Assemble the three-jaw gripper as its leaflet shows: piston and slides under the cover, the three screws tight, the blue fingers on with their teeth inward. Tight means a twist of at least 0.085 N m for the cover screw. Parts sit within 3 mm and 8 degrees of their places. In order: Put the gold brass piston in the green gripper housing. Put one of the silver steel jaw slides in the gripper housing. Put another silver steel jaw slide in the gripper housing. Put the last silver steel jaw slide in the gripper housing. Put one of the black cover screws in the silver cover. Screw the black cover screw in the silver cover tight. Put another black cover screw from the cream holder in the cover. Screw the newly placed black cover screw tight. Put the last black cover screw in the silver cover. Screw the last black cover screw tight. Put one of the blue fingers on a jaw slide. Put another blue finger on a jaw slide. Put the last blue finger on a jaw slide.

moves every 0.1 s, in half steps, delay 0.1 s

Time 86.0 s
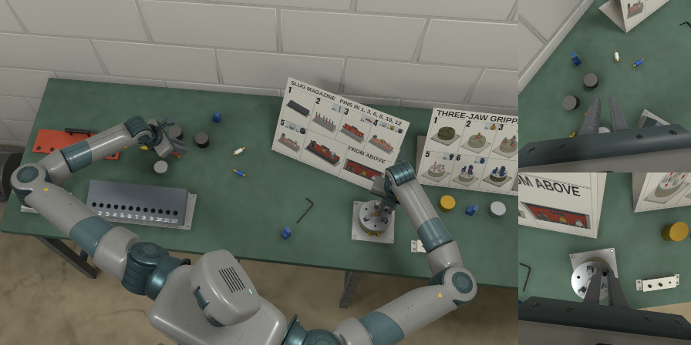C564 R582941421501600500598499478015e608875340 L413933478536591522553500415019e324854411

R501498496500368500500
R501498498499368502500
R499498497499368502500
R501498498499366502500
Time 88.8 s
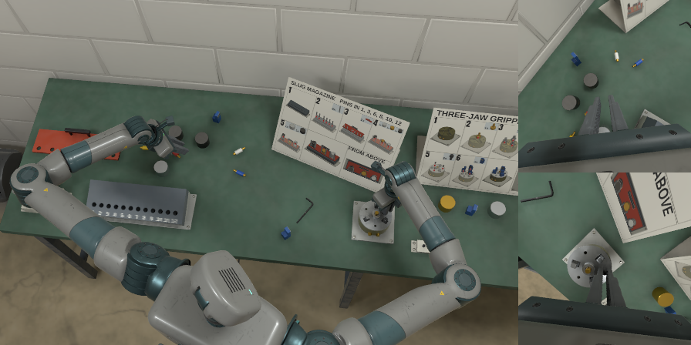C564 R582941421501600499594500534009e609873340 L413933478536591522553500415019e324855411

R500498500503634499500
R502498501503632499500
R502498501503632499500
R502498501503632499500
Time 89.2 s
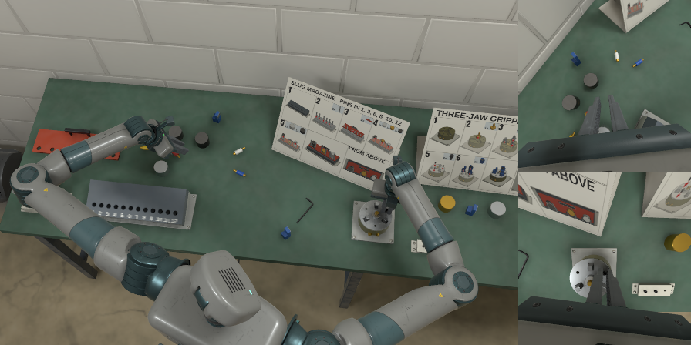C564 R582941421500600499589499454009e608876340 L413933478536591522553500415019e324855411

R502498501503634499500
R502498501503634499500
R502498501503634499500
R503498499501632498500
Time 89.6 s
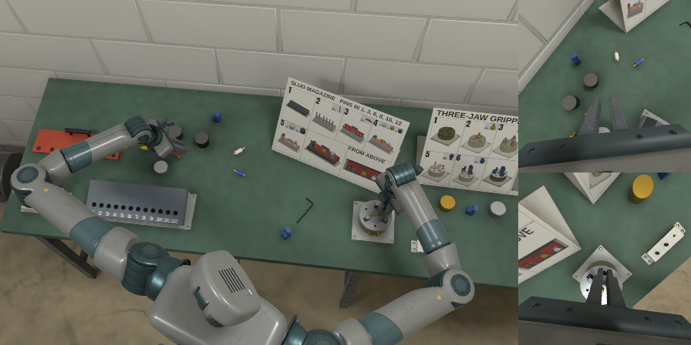C564 R582941421500600500526500403009e607880340 L413933478536591522553500415019e324855411

R503498499501632498500
R503498499501632498500
R503498499501634498500
R503498499503626499500
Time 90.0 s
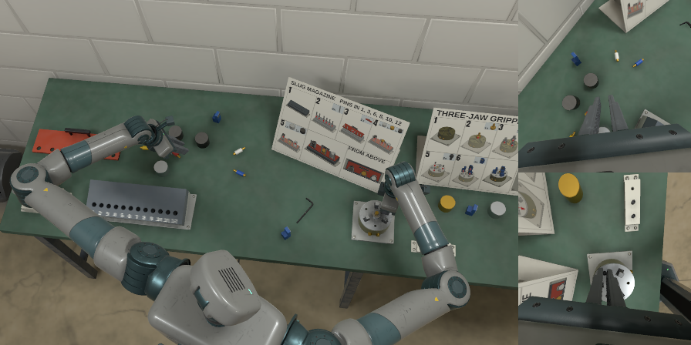C564 R582941421500600499447500415009e605885340 L413933478536591522553500415019e324855411

R503498499503588499500
hold
hold
R503498499500502500500
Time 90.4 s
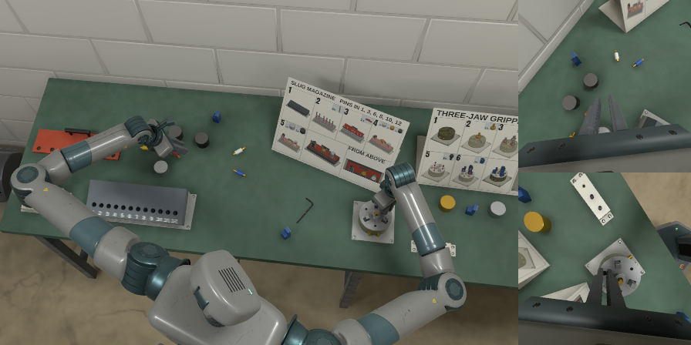C564 R582941421500600500419500441009e604887340 L413933478536591522553500415019e324855411

hold
hold
R503498499500454500515
R503498499500408500506
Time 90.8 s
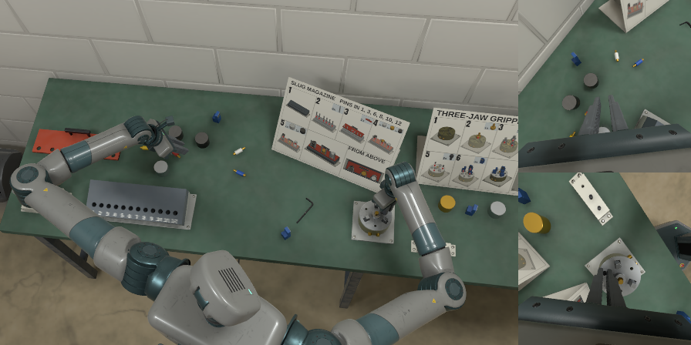C564 R582941421500600500423500437016e604887340 L413933478536591522553500415019e324855411

R501498496500376500500
R499500496500368500500
R499498496500366500500
R499498496500366500500
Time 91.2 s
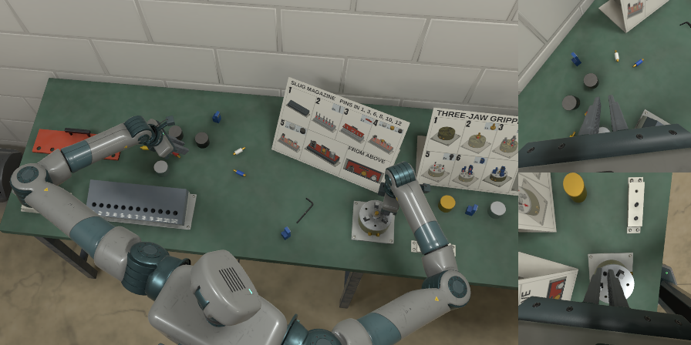C564 R582941421501600500491500400015e606882340 L413933478536591522553500415019e324855411

R501498498499368502500
R501498498499368502500
R501498496499368502500
R501498496500366500500
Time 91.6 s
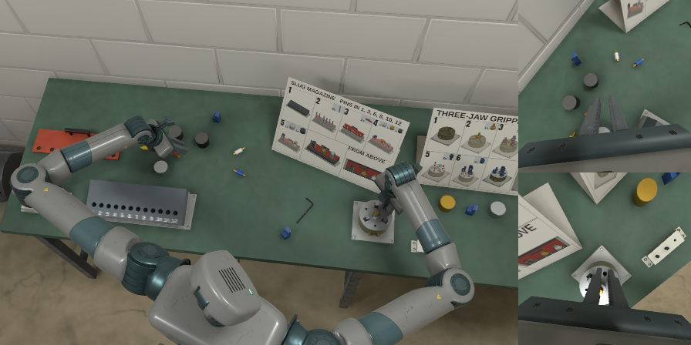C564 R582941421501600500567499426015e607878340 L413933478536591522553500415019e324855411

R501500496500366500500
R501498498500366500500
R501498498499368502500
R501498498499368502500
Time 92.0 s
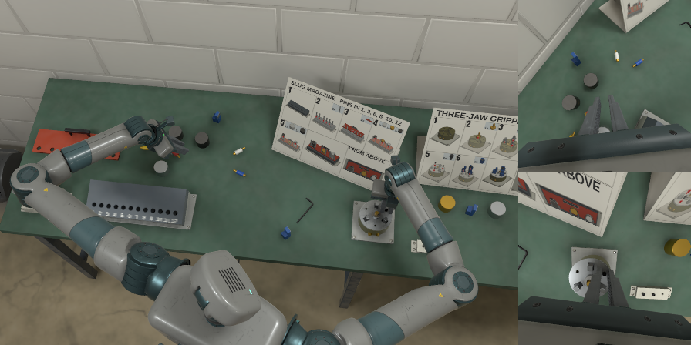C564 R582941421501600500600499499015e608875340 L413933478536591522553500415019e324855411

R501498498499368502500e504474506
R499498496500368500500
R501498496500366500500
R499498497499366502500
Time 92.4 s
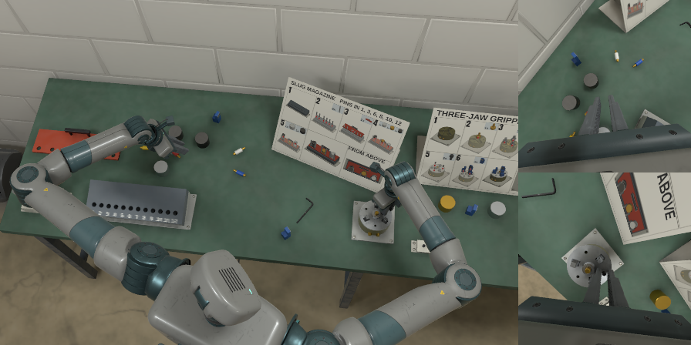C564 R582941421501600500569499573015e609870340 L413933478536591522553500415019e324854411

R501498498497366501500
R501498498500368500500
R501498496500368500500
R501498496499368502500
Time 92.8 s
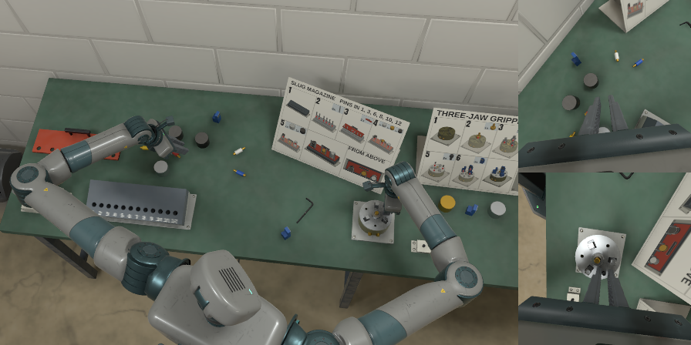C564 R582941421501600500493500600015e610868341 L413933478536591522553500415019e324855411

R501498496497368501500
R501498498500374500500
R501498498500412500500
R501498496500456500500
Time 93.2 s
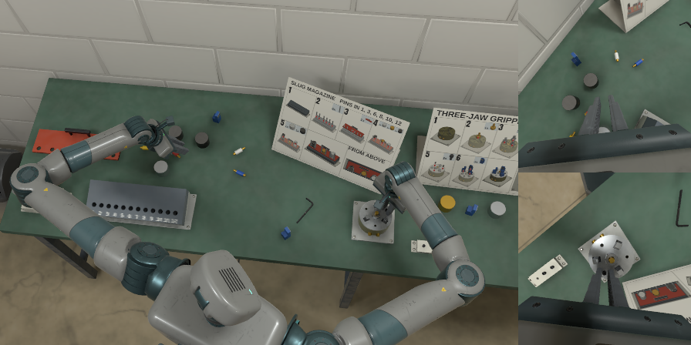C564 R582941421501600500427500569015e610866341 L413933478536591522553500415019e324855411

R501498496
hold
hold
R501498498500546500485
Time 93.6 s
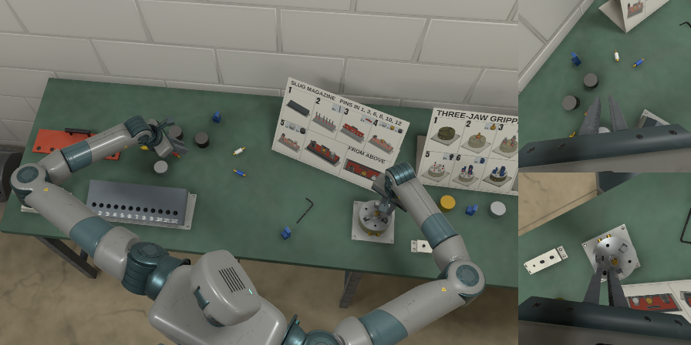C564 R582941421501600500423501564015e610866341 L413933478536591522553500415019e324854411

R501498498500592500500
R501498498502624501500
R501498498503632499500
R501498498503632499500
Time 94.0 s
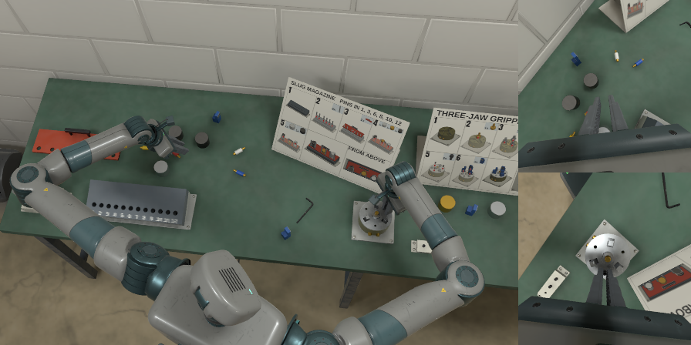C564 R582941421501600500478500597008e610868341 L413933478536591522553500415019e324854411

R501498498500632500500
R501498498502634501500
R500498500503634499500
R500498500503634499500
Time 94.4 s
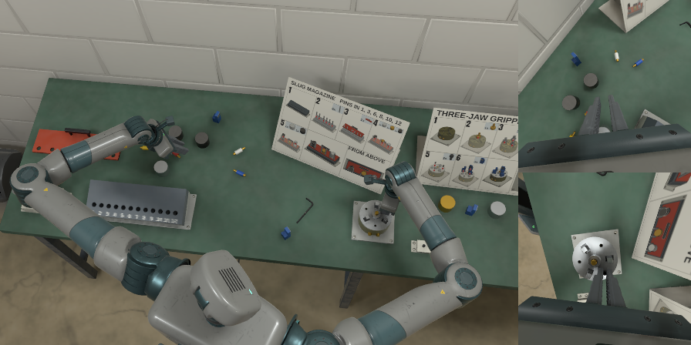C564 R582941421500600499557500582008e609871340 L413933478536591522553500415019e324855411

R500498500503632499500
R500498500503632499500
R500498500503632499500
R500498500503634499500e495512502
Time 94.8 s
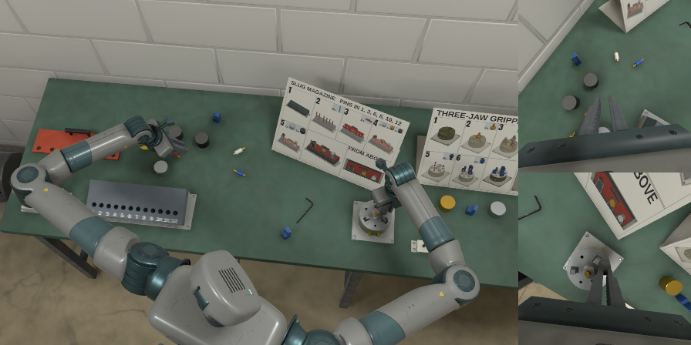C564 R582941421501600499599500514008e608874340 L413933478536591522553500415019e324855411

R500498500503634499500
R502498501503632499500
R502498501503632499500
R502498501503632499500
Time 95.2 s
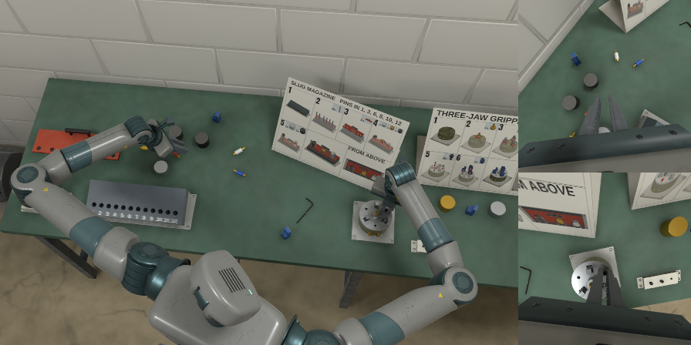C564 R582941421500600499578499437008e608877340 L413933478536591522553500415019e324855411

R502498501503634499500
R502498501503634499500
R503498499501634498500
R503498499501632498500
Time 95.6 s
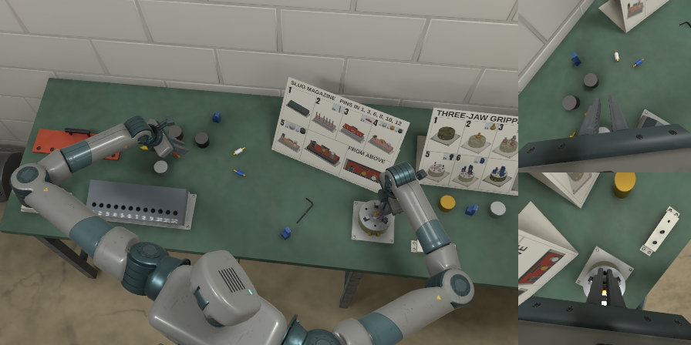C564 R582941421500600499506499400008e606881340 L413933478536591522553500415019e324855411

R503498499501632498500
R503498499503632499500
R503498499503626499500
R503498499503588499500
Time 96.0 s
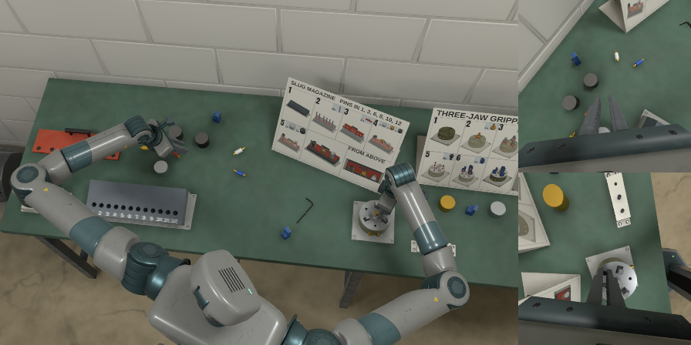C564 R582941421500600500432500427008e605885340 L413933478536591522553500415019e324854411

hold
hold
R503498499500502500500
hold
